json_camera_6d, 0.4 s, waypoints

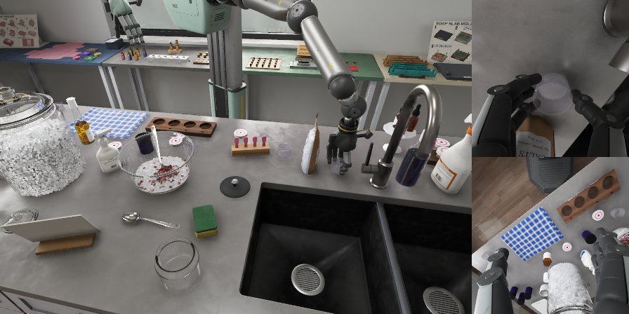R -441 -486 1131, 3 79 62, 74 40 -54, 126, tips 0 -75 145, 23 74 147, 0 74 147, -23 74 147. L 374 24 1019, 3 77 63, 9 63 -77, 53, tips 0 39 145, 23 -22 147, 0 -31 147, -23 -22 147. Base. Camera 1597, -3 -79 -62
{"right": {"position": [-0.441, -0.486, 1.131], "rotation": [0.674, -0.472, 0.569, 0.738, 0.401, -0.543], "gripper": 0.126, "thumb": [0.000, -0.075, 0.145], "index": [0.023, 0.074, 0.147], "middle": [0.000, 0.074, 0.147], "ring": [-0.023, 0.074, 0.147]}, "left": {"position": [0.374, 0.024, 1.019], "rotation": [0.996, -0.080, 0.045, 0.086, 0.627, -0.774], "gripper": 0.053, "thumb": [0.000, 0.039, 0.145], "index": [0.023, -0.022, 0.147], "middle": [0.000, -0.031, 0.147], "ring": [-0.023, -0.022, 0.147]}, "base": [0.000, 0.000, 0.000]}

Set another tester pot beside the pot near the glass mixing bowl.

{"right": {"position": [-0.441, -0.486, 1.131], "rotation": [0.674, -0.472, 0.568, 0.738, 0.400, -0.543], "gripper": 0.126, "thumb": [0.000, -0.075, 0.145], "index": [0.023, 0.074, 0.147], "middle": [0.000, 0.074, 0.147], "ring": [-0.023, 0.074, 0.147]}, "left": {"position": [0.377, -0.041, 0.978], "rotation": [0.996, -0.080, 0.045, 0.085, 0.627, -0.774], "gripper": 0.052, "thumb": [0.000, 0.039, 0.145], "index": [0.023, -0.018, 0.146], "middle": [0.000, -0.031, 0.147], "ring": [-0.023, -0.018, 0.147]}, "base": [0.000, 0.000, 0.000]}
